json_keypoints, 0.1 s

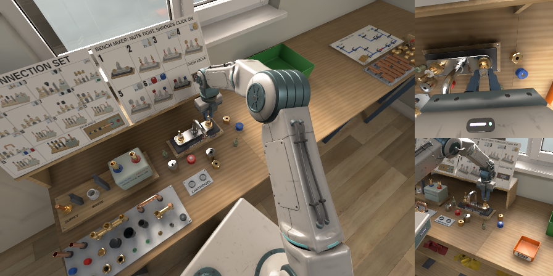R 387 549 119, 0 1 -100, 96 -27 0, 19. Base. Head 41 58. Camera -25 196 797, 40 35 -85, 66 -75 0
{"arm": {"points": [386.5, 547.8, 239.1, 367.7, 554.1, 119.2, 405.4, 543.3, 119.1]}, "base": [0.0, 0.0, 0.000], "head": [0.718, 1.012]}

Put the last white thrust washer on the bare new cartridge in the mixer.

{"arm": {"points": [386.5, 548.0, 233.3, 376.8, 551.7, 113.3, 396.2, 546.1, 113.2]}, "base": [-0.1, 0.0, 0.000], "head": [0.716, 1.011]}
